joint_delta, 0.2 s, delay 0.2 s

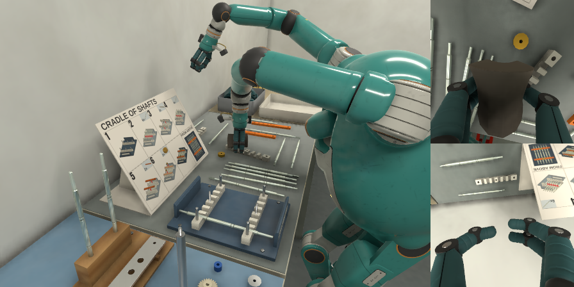R joints 125 82 -92 92 95 -77 -39, 597 -341 318, 41 -6 -91, 25 97 5, 18, tips 0 -18 129, 12 17 131, -12 17 130. L joints 125 4 -104 69 -65 63 -2, 405 -181 64, -1 0 -100, 9 -100 0, 25, tips 0 23 146, 12 -20 147, -12 -19 147. Torso joints 439. Base. Camera 331 806 554, 15 -89 -43, -99 -17 1

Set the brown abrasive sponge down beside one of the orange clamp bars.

R501501500502500500501501t500500500i500500500m500500500 L501501500503500499502496t500498500i500502500m500502499 B488446425
